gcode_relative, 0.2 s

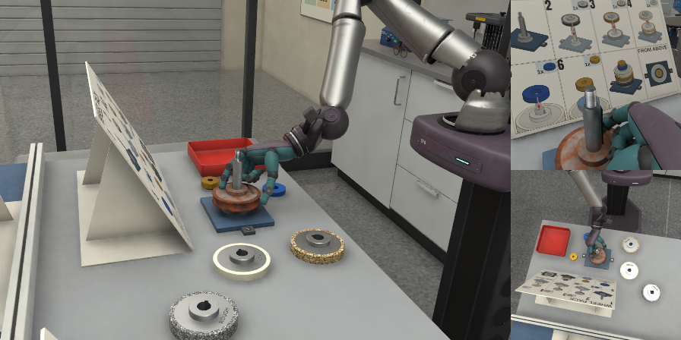R 558 -83 54, 54 39 -75, 72 -68 16, 51, tips 15 2 125, 16 93 125, 6 43 74, -10 40 66, -21 40 59. Base. Camera 935 792 504, -38 -84 -39, -92 40 5

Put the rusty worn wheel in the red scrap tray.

G91 G1 X0.0 Y0.0 Z0.0 A0.0 B0.0 C0.0 S32.7
M100 (thumb) 0.1 7.5 0.0
M100 (index) 0.2 -8.2 0.1
